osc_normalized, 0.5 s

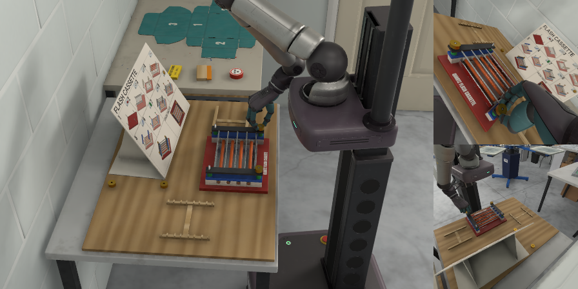R 210 -194 101, 0 0 -100, 98 21 0, 14, tips 12 31 124, 24 62 125, 6 58 125, -10 43 56, -22 42 51. Base. Camera 482 1424 1345, -6 -77 -63, -100 9 -1

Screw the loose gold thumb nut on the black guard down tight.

[-0.004, 0.001, -0.003, 0.000, 0.000, 0.000, 0.28, -0.082, -0.264, 0.082, 0.023, 0.195, 0.046, 0.005, 0.172, 0.038, 0.003, -0.004, 0.015, -0.003, -0.005, 0.012, 0.000, 0.000, 0.000]
